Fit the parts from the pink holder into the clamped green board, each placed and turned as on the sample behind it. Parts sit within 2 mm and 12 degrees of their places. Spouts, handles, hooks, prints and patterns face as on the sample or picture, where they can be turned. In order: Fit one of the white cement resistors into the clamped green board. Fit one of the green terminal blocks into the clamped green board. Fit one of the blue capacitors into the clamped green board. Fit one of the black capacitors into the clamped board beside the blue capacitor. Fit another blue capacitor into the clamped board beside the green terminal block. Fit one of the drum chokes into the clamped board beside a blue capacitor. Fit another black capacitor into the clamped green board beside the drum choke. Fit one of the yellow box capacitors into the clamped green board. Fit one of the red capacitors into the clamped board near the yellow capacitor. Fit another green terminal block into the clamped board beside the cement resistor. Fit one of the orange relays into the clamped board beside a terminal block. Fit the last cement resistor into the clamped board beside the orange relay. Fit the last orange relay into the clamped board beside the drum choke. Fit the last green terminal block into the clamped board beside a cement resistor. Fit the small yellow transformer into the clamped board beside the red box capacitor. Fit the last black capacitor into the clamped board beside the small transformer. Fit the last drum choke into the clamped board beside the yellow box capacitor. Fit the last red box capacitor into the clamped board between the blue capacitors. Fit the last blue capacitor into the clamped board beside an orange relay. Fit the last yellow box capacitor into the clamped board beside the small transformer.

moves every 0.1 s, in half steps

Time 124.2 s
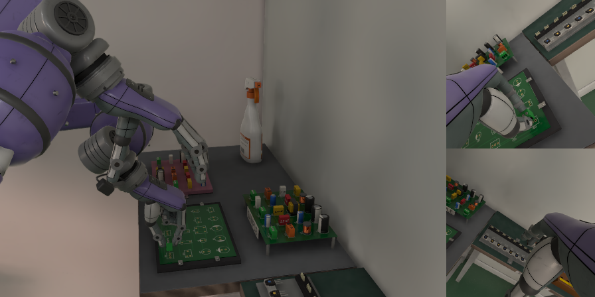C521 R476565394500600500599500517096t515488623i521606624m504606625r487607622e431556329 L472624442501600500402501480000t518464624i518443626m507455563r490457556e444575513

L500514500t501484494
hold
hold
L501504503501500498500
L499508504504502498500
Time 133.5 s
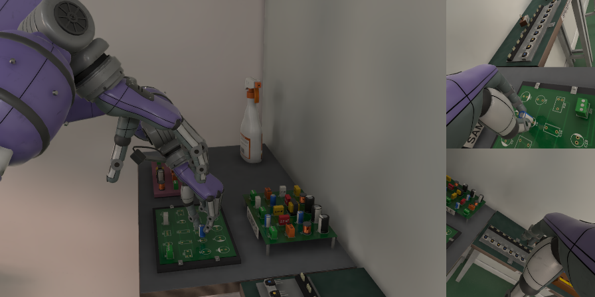C521 R476565394500600500599500517096t515488623i521606624m504606625r487607622e431555328 L487624456502600498414503551001t515465624i517442625m506455563r490457556e430575536

L502510501500484500500
L502510501
L500510500
L500512500
L500508500
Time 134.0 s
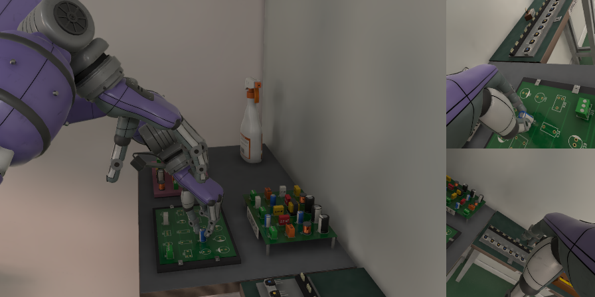C521 R476565394500600500599500517096t515488623i521606624m504606625r487607622e431556329 L488627456502600498412503546001t516465624i517442625m506455563r490457556e430576536

hold
hold
L500500500t501492498i500507498
Lt500501500i500501500
Li500499500
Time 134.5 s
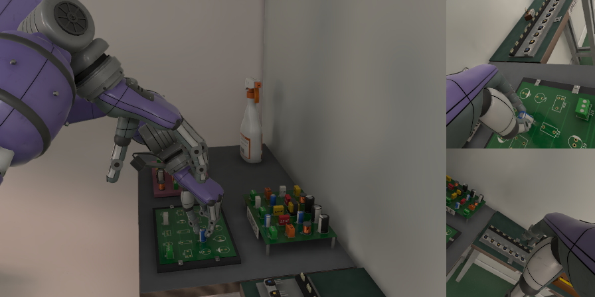C521 R476565394500600500599500517096t515488623i521606624m504606625r487607622e431556329 L488627456502600498412503546003t515466624i516441625m506455563r490457556e430576536

Lt500502500i500499500
Lt500502500i500498500
Lt500502500i500497500
Lt500502500
Lt500503500i499497500m500502503r500502504
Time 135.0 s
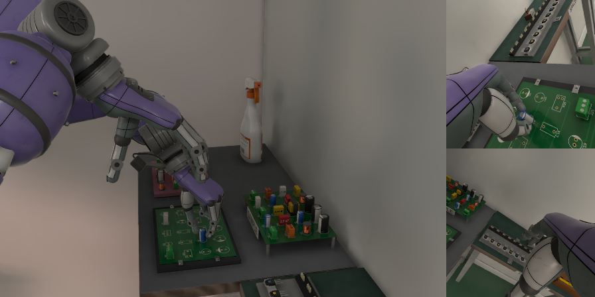C521 R476565394500600500599500517096t515488623i521606624m504606625r487607622e431556329 L488627456502600499412502547008t515469624i517438625m506455563r490457556e430576536

L500496500i499497500m500501503r500501505
L500486500m500501507r500501505
L500474500t500503500i499496500m500500506r500501505
L497464505m500500504r500501505
L493462514m500500502r500501504
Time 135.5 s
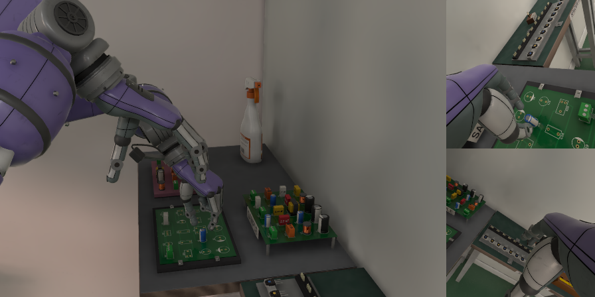C521 R476565394500600500599500517096t515488623i521606624m504606625r487607622e431556329 L487621457502600499412503547013t515473624i515432625m506457571r490459564e430574536

L485466536502502501500m500500502
L475474558m500500502e455482544
L462482580501504503500m500500502e435490559
L455488593m500500502e417494567
L454494599501504503500
